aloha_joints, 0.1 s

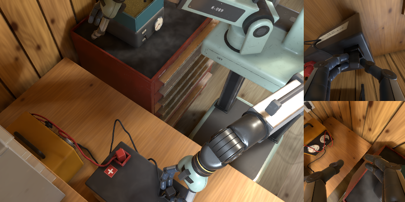R joints 46 116 41 0 -81 90, 435 -568 324, 40 -41 -82, -72 -69 0, 50, tips 0 -34 145, 12 33 147, -12 33 147. L joints -17 102 165 6 -72 -102, 705 -59 227, 44 -24 -87, 49 87 0, 25, tips 0 21 145, 12 -21 146, -12 -21 146. Torso joints 692. Camera 882 12 1030, -40 -31 -86, -60 80 0
[-0.300, 1.772, 0.165, 0.105, -1.259, -1.786, 0.20, 0.000, 0.021, 0.145, 0.012, -0.021, 0.146, -0.012, -0.021, 0.146, 0.800, 2.027, 0.041, -0.002, -1.418, 1.574, 0.40, 0.000, -0.034, 0.145, 0.012, 0.033, 0.147, -0.012, 0.033, 0.147, 0.692]

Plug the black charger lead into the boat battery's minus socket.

[-0.300, 1.780, 0.163, 0.104, -1.268, -1.785, 0.21, 0.000, 0.022, 0.145, 0.012, -0.023, 0.146, -0.012, -0.022, 0.146, 0.800, 2.028, 0.041, -0.002, -1.418, 1.574, 0.40, 0.000, -0.034, 0.146, 0.012, 0.033, 0.147, -0.012, 0.033, 0.147, 0.692]
